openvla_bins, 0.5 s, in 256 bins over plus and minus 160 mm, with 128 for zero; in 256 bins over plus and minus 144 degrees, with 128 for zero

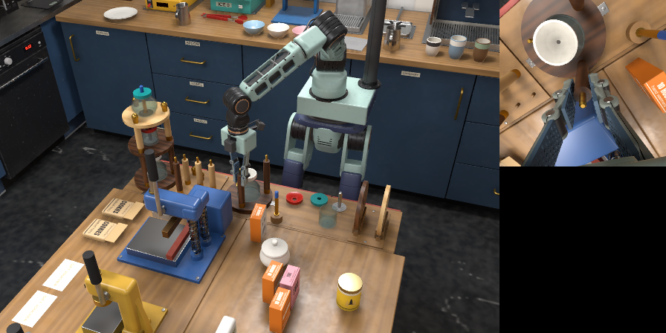R -30 35 1672, 3 80 60, 77 36 -52, 21. Base. Camera 1172, -3 -80 -60

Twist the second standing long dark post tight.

127 128 128 128 129 128 60 128 128 128
